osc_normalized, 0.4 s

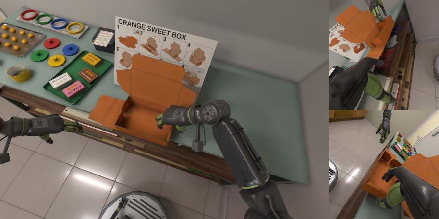R 513 76 947, 1 1 -100, -18 98 1, 57, tips 15 10 124, 23 83 125, 6 83 125, -10 40 66, -21 39 60. L 291 433 886, 6 -5 -100, -81 58 -8, 96, tips 15 12 123, 24 -106 124, 6 -106 126, -10 -40 66, -21 -39 59. Base. Camera 299 24 1510, 43 18 -89, 49 -87 6

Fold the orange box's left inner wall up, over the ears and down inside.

[0.016, 0.147, 0.049, -0.009, 0.006, -0.197, -0.20, 0.000, 0.000, 0.000, 0.000, 0.000, 0.000, 0.000, 0.000, 0.000, 0.000, 0.000, 0.000, 0.000, 0.000, 0.000, 0.000, 0.000, 0.000, 0.000, 0.000, 0.000, -1.00, 0.000, 0.000, 0.000, 0.000, 0.000, 0.000, 0.000, 0.000, 0.000, 0.000, 0.000, 0.000, 0.000, 0.000, 0.000, 0.000, 0.000, 0.000]
